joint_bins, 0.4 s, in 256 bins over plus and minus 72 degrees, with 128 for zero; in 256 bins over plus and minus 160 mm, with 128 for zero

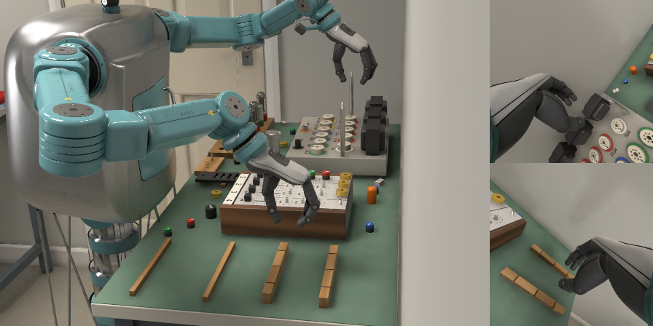R joints 87 65 -91 124 46 -68 69, 485 -261 130, 0 0 -100, 100 0 0, 30, tips 15 24 124, 24 69 126, 6 69 125. L joints 76 56 -51 105 61 -83 25, 555 308 246, 3 11 -99, -98 22 0, 37, tips 15 -21 124, 24 -73 125, 6 -73 126. Torso joints 305. Base. Camera 675 -1302 643, -23 90 -36, 97 23 -6

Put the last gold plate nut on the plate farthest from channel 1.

128 128 128 128 128 128 128 79 128 128 128 128 128 128 128 128 128 123 143 134 116 134 137 112 98 128 128 128 128 128 128 128 128 128 128 128 128 128
